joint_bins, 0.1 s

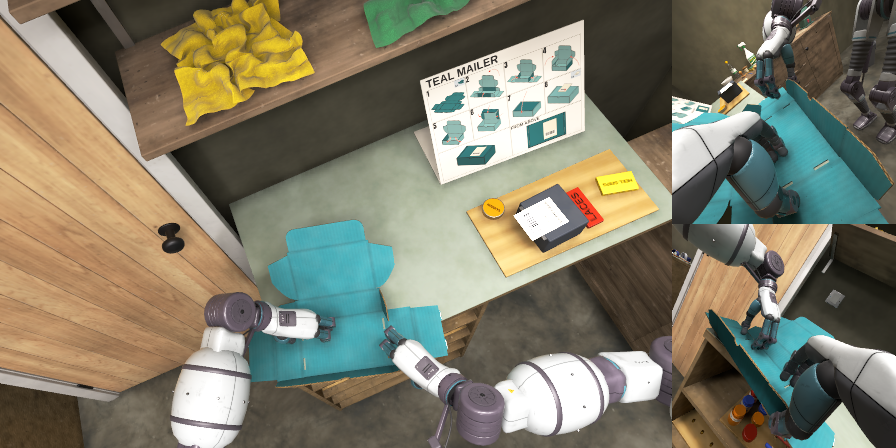R joints 58 28 -73 131 -7 -79 60, 533 111 46, 36 16 -92, 84 37 39, 55, tips 22 20 153, 30 96 155, 6 96 154. L joints 66 54 -46 90 101 -84 -76, 655 307 23, 1 -1 -100, 19 98 0, 59, tips 22 -18 153, 30 -97 154, 6 -98 154. Torso joints 485. Base. Camera 335 148 1200, 44 0 -90, -29 -95 -15

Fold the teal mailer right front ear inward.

134 126 131 124 142 129 122 119 128 128 128 128 128 128 128 128 128 128 128 128 128 128 128 128 93 128 128 128 128 128 128 128 128 128 128 128 128 128
